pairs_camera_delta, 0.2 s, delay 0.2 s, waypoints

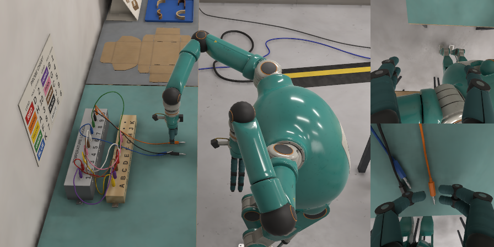R -54 62 1994, 0 72 69, 2 -69 72, 22, tips 0 -20 129, 12 19 130, -12 19 131. L 160 143 1452, 0 72 69, 4 -69 72, 126, tips 0 75 145, 12 -74 147, -12 -74 147. Base. Camera 1449, 0 -73 -69

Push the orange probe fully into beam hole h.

R: position x=-1 y=+26 z=+21 rotation rx=+0.0 ry=-3.4 rz=-2.9 thumb thumb_x=+0 thumb_y=+0 thumb_z=+0 index index_x=+0 index_y=+0 index_z=+1 middle middle_x=+0 middle_y=+0 middle_z=+0 | L: position x=+0 y=+0 z=+0 rotation rx=-0.2 ry=-0.2 rz=+0.1 | base forward=+0 left=+0 turn_left=+0.0
